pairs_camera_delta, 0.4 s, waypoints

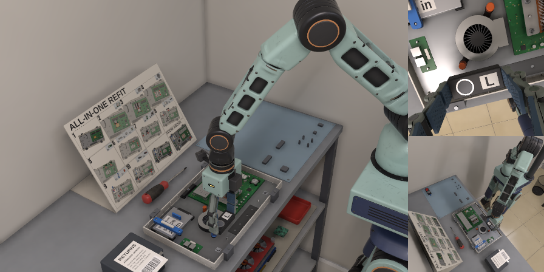R 51 219 1375, 3 80 60, 57 -51 65, 75. Base. Camera 1077, -3 -80 -60

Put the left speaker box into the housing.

position x=-14 y=+45 z=-32 rotation rx=-0.2 ry=-0.1 rz=+0.1 grip=-11 | base forward=+0 left=+0 turn_left=+0.0
